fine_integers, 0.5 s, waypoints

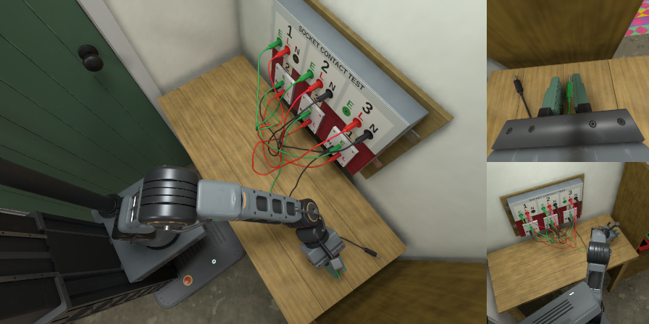R 439 -411 822, 3 -86 -50, -100 -4 0, 18. Base. Camera 294 -270 1541, 15 33 -93, 82 -56 -7
43860,-41148,82227,16203,-15600,9276,1774,0,0,0

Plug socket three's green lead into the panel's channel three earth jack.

44519,-41761,78022,15047,-16415,8605,2174,3,0,-1
